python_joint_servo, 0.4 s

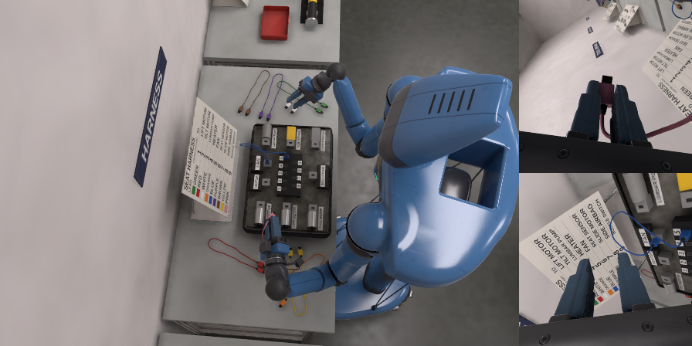R joints 37 7 129 45 -107 -106, 481 -331 351, 63 38 -68, -76 8 -65, 28. L joints 45 3 138 103 -108 12, 370 214 498, 41 -91 -10, 56 34 -76, 17. Torso joints 845. Base. Camera 182 655 1986, 18 -36 -91, -94 -35 -4
right.servo_j([0.652, 0.119, 2.248, 0.791, -1.876, -1.846])
right.gripper.move(0.028)
left.servo_j([0.788, 0.048, 2.417, 1.796, -1.881, 0.209])
left.gripper.move(0.017)
torso.move(0.845)
base.move(0.000, 0.000, 0.000)

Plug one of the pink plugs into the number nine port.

right.servo_j([0.649, 0.119, 2.247, 0.788, -1.874, -1.845])
left.servo_j([0.462, -0.185, 2.420, 1.394, -1.787, 0.001])
left.gripper.move(0.000)
